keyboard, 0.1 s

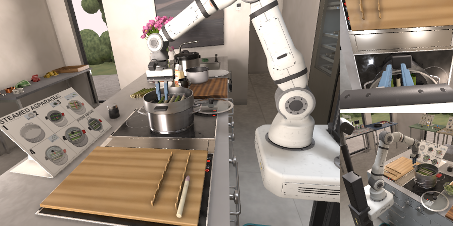R -63 293 872, -4 100 -5, -98 -2 20, 20. Base. Camera 1419, -4 39 92, 99 11 0

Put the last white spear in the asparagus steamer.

> d4 f4 s24 k3 j1 z3
